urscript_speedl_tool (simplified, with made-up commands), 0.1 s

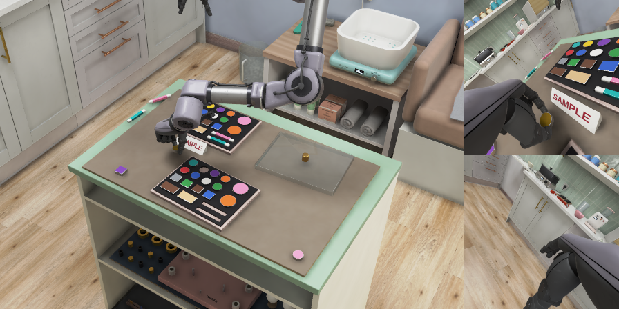R -140 1118 2164, 0 100 0, -97 0 23, 96, tips 15 -12 123, 26 105 124, 5 106 125, -16 106 122, -40 102 103. L -166 1182 1413, 0 100 0, 60 0 -80, 12, tips 14 -27 124, 22 -64 126, 5 -44 69, -11 -40 61, -27 -37 55. Base. Camera 1222, 0 65 76, 100 0 0

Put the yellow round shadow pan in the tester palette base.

right: speedl(in_tool([0.000, 0.000, 0.000, 0.00, 0.00, 0.00]), a=5)
right: rq_move(0)
right: set_thumb([0.000, 0.000, 0.000])
right: set_index([0.000, 0.000, 0.000])
right: set_middle([0.000, 0.000, 0.000])
right: set_ring([0.000, 0.000, 0.000])
right: set_little([0.000, 0.000, 0.000])
left: speedl(in_tool([0.019, 0.142, -0.089, 0.00, -0.01, 0.39]), a=5)
left: rq_move(255)
left: set_thumb([0.000, 0.000, 0.000])
left: set_index([0.000, 0.000, 0.000])
left: set_middle([0.000, 0.000, -0.010])
left: set_ring([0.000, -0.005, -0.011])
left: set_little([0.000, -0.005, -0.010])
set_base([0.000, 0.000, 0.00])
